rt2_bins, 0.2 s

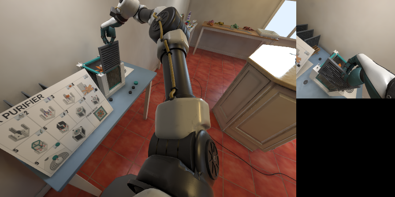R 551 -600 357, 6 3 -100, 99 12 6, 1, tips 18 42 122, 21 60 124, 4 57 122, -10 40 66, -22 39 60. Base. Head -64 42. Camera 76 -81 610, 26 -66 -70, -89 -44 9

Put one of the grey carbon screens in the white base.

0 128 128 126 128 128 128 255 128 128 128 128 128 128 128 128 128 128 128 128 128 128 128 128 128 128 128 128
